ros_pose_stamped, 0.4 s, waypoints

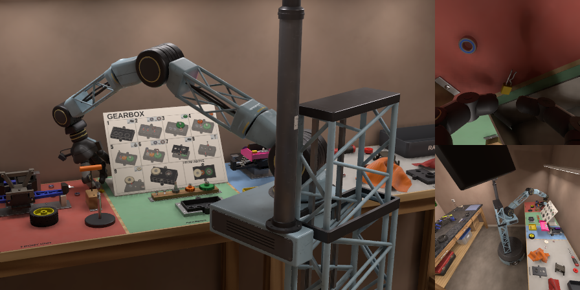R 832 128 909, -26 -24 -94, 56 -83 5, 22, tips 0 -24 158, 30 124 157, 0 21 160, -30 122 159. Base. Camera -1013 1380 1720, 68 -67 -29, -70 -71 0
pose: {position: {x: 0.8322, y: 0.1285, z: 0.9085}, orientation: {x: 0.943, y: 0.283, z: -0.161, w: 0.077}}
gripper: {position: 0.0220}
thumb: {thumb_x: 0.0000, thumb_y: -0.0240, thumb_z: 0.1580}
index: {index_x: 0.0303, index_y: 0.1243, index_z: 0.1569}
middle: {middle_x: 0.0000, middle_y: 0.0214, middle_z: 0.1602}
ring: {ring_x: -0.0303, ring_y: 0.1222, ring_z: 0.1593}
base: {forward: 0.0000, left: 0.0000, turn_left: 0.000}

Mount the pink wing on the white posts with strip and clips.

pose: {position: {x: 0.8278, y: 0.1270, z: 0.8855}, orientation: {x: 0.961, y: 0.217, z: -0.138, w: 0.099}}
gripper: {position: 0.0224}
thumb: {thumb_x: 0.0000, thumb_y: -0.0242, thumb_z: 0.1580}
index: {index_x: 0.0303, index_y: 0.1242, index_z: 0.1567}
middle: {middle_x: 0.0000, middle_y: 0.0217, middle_z: 0.1604}
ring: {ring_x: -0.0303, ring_y: 0.1256, ring_z: 0.1560}
